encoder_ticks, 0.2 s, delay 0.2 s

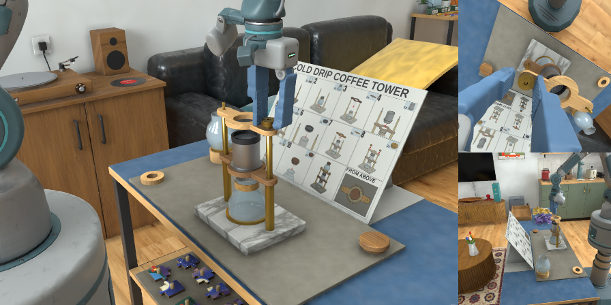R joints -3 19 114 3 47 -14, 500 38 261, 0 4 -100, -27 96 4, 35. Torso joints 202. Base. Camera 44 -644 542, 45 80 -39, 86 -50 -4
2009,2264,3350,2085,2578,1884,35,202,0,0,2048

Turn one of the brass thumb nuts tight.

2014,2268,3342,2066,2617,1247,35,202,0,0,2048
